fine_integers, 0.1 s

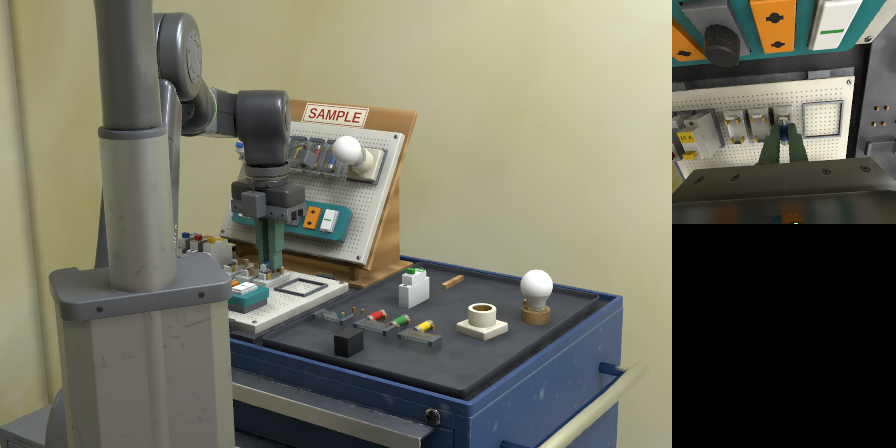R 535 -318 60, 0 1 -100, -84 -54 0, 10. Base. Camera -986 140 547, 90 -34 -26, -36 -93 -2
53476,-31844,5965,-27580,14974,84,1033,0,0,0

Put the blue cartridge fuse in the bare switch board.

53422,-31823,5297,-27582,14975,83,0,-11,20,0
